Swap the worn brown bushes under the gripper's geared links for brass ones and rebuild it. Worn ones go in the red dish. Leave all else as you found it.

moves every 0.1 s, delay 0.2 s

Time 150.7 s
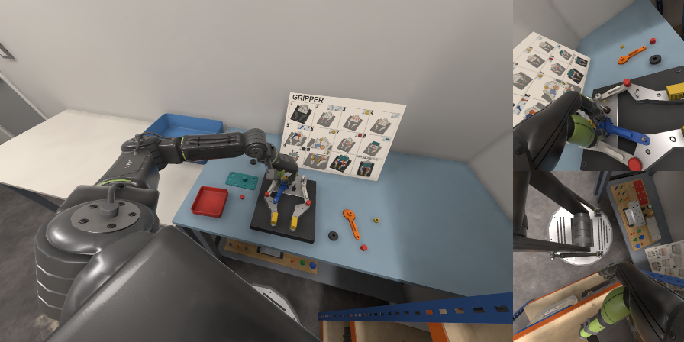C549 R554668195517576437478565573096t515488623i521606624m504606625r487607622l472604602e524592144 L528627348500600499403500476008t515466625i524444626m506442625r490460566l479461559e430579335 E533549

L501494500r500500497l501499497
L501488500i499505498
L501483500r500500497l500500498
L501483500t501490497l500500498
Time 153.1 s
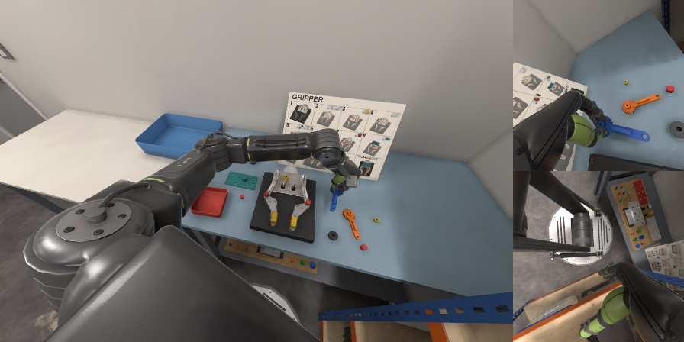C549 R554667195517576437478565573096t515488623i521606624m504606625r487607622l472604602e523592144 L572622337499600500403499476006t515464624i524444625m506442625r490457556l478458551e474582339 E533549

L498526500
L499520500
L500512500
L500505500
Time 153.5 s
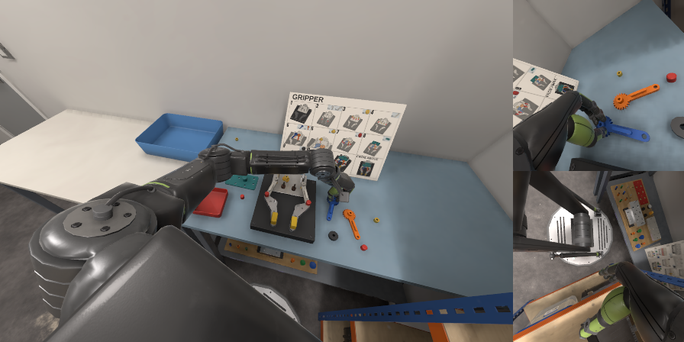C549 R554667195517576437478565573096t515488623i521606624m504606625r487607622l472604602e524592144 L573635336500600500403500476006t515464624i524444625m506442625r490457556l478458551e475589336 E533549

hold
hold
hold
L499500500
hold
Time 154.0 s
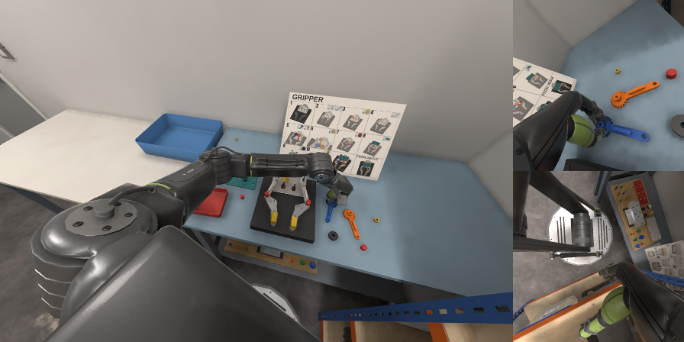C549 R554667195517576437478565573096t515488623i521606624m504606625r487607622l472604602e523592144 L573638336500600500403500476006t515464624i524444625m506442625r490457556l478458551e475591335 E533549

L498500500
hold
Lt500487496
hold
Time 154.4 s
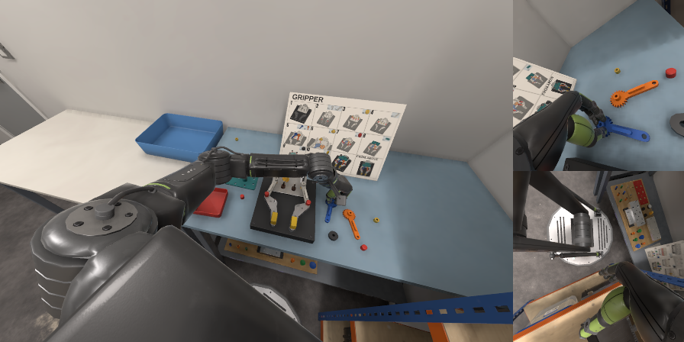C549 R554667195517576437478565573096t515488623i521606624m504606625r487607622l472604602e523592144 L573638336500600500403500476006t515464624i524444625m506442625r490457556l478458551e474591335 E533549

hold
Lt500493498i499503499m500504499
Lt501500500i500499500m500501500
Lt500502500i500498500m500498500
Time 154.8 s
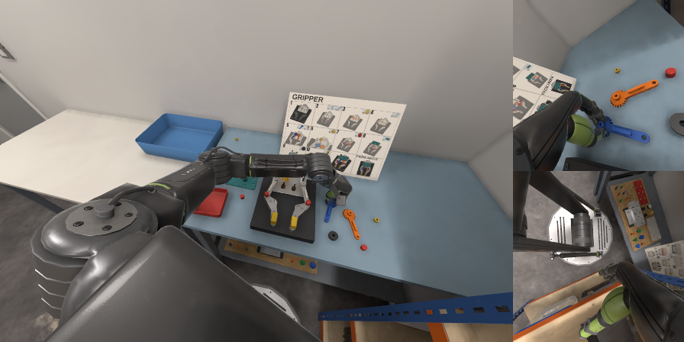C549 R554667195517576437478565573096t515488623i521606624m504606625r487607622l472604602e523592144 L573638336500600500403500476007t515465624i524444625m506442625r490457556l478458551e474591335 E533549

Lt500504500i500496500m500496500
Lt500506500i500493500m500493500r500501502l500501501
Li500493500r500503503l501503503
Lt500502500i500496500m500498500r500501505l501502505
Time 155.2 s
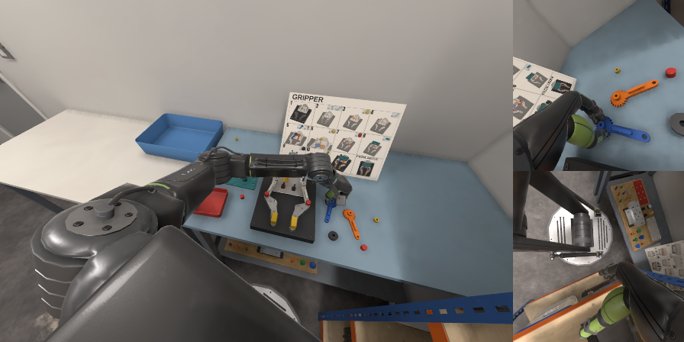C549 R554667195517576437478565573096t515488623i521606624m504606625r487607622l472604602e523592144 L573638336500600500403500476014t515468625i524440625m506439625r490457556l478458551e474591335 E533549

Lr500501503l500501503
L500496500r500500502l500500502
L499490500r500500502l500500502
L499481501500499500500r500500502e499489506
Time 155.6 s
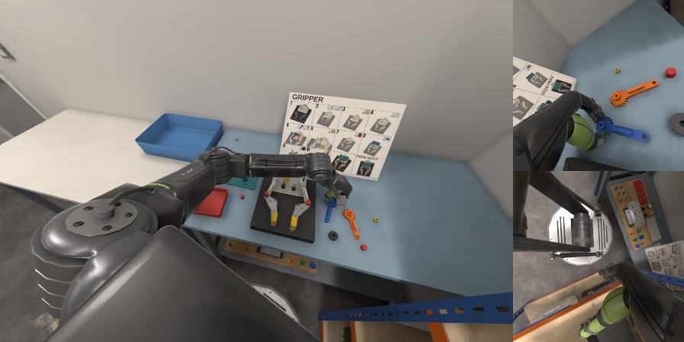C549 R554667195517576437478565573096t515488623i521606624m504606625r487607622l472604602e523592144 L573638336500600500403500476021t515471625i524435625m506435625r490459561l478461555e474591335 E533549

L498473501500498500500r500500502l501500502
L493465502500494500500m500499500r500500502
L485460504500488500500r500500502l500500502
L475465507499479500500r500500502
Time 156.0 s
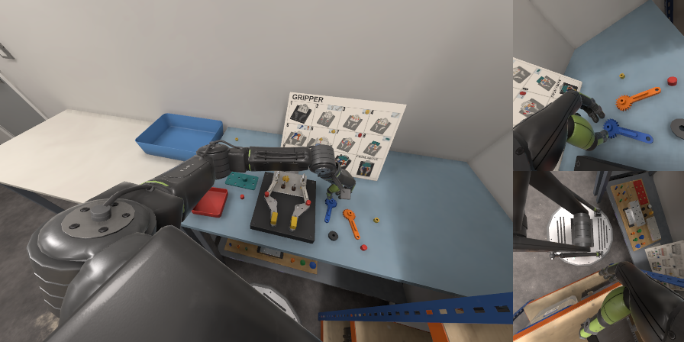C549 R554667195517576437478565573096t515488623i521606624m504606625r487607622l472604602e523592144 L571627337500600500404500472021t515471625i524435625m506435625r490459564l479461558e473586338 E533549

L466480509499471500500l500500501
L460492511500466500500r500501501
L459498512500464501500e483503500
L461500511499464501500e486503499
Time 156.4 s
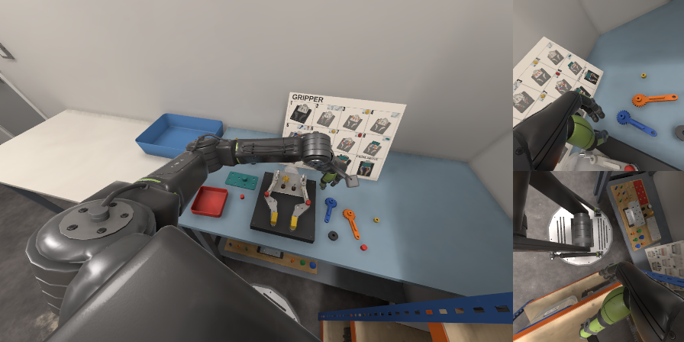C549 R554667195517576437478565573096t515488623i521606624m504606625r487607622l472604602e524592144 L560617340501600500418501442022t515471625i524435625m506434625r490459565l479461559e468584339 E533549

L463502510499467501500e489505498
L468507509500471501500e491507497
L474514507500477501500
L483516505500484501500
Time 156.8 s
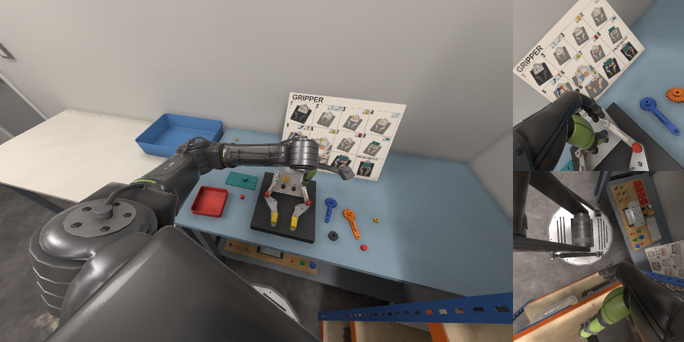C549 R554667195517576437478565573096t515488623i521606624m504606625r487607622l472604602e524592144 L544617344501600500457500409022t515471625i524435625m506434625r490460566l479461559e461586339 E533549

L491517502500492501500
L498514500
L500508500
L501503500
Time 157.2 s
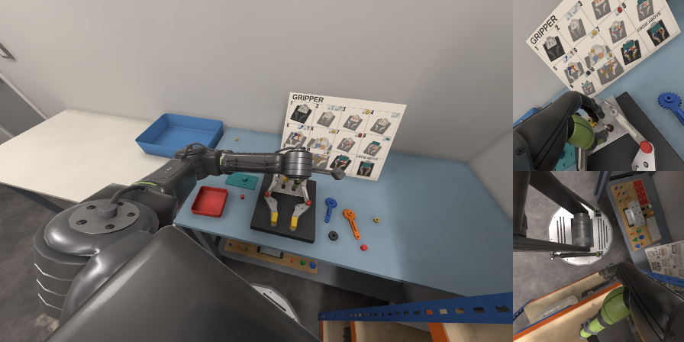C549 R554667195517576437478565573096t515488623i521606624m504606625r487607622l472604602e524592144 L537624346500600500476500403022t515471625i524435625m506434625r490460566l479461559e458590337 E533549

hold
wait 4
L501499500
hold
hold
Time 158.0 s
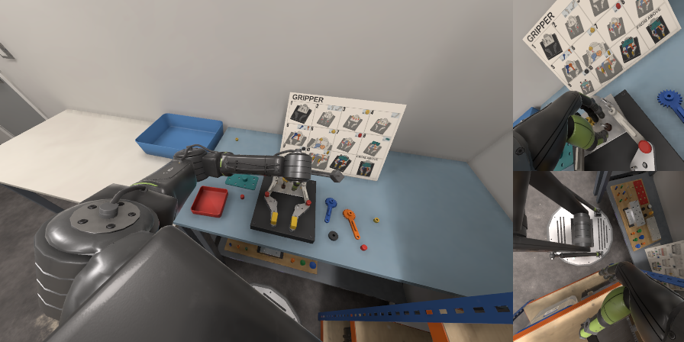C549 R554667195517576437478565573096t515488623i521606624m504606625r487607622l472604602e524592144 L537625346500600500476500403022t515471625i524435625m506434625r490460566l479461559e458590336 E533549

L500499500
hold
L500500500
L500507500500499500500
L501513499
L501512499
